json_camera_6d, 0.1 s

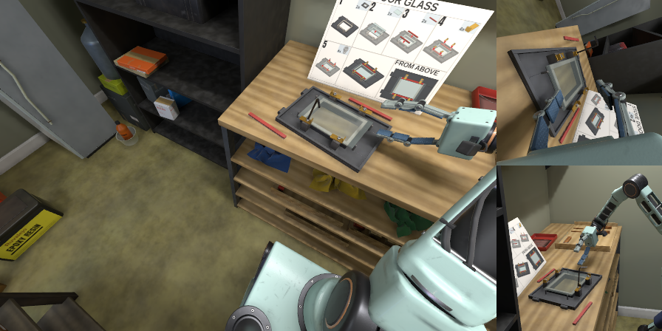R 378 -123 547, -68 -34 65, -27 -71 -65, 80. Base. Head 30 58. Camera 1393, 0 -53 -85
{"arm": {"position": [0.378, -0.123, 0.547], "rotation": [-0.685, 0.618, -0.385, -0.272, -0.708, -0.652], "gripper": 0.080}, "base": [0.000, 0.000, 0.000], "head": [0.530, 1.014]}

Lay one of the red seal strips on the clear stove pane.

{"arm": {"position": [0.381, -0.144, 0.534], "rotation": [-0.640, 0.700, -0.318, -0.403, -0.658, -0.636], "gripper": 0.040}, "base": [0.000, 0.000, 0.000], "head": [0.530, 1.014]}
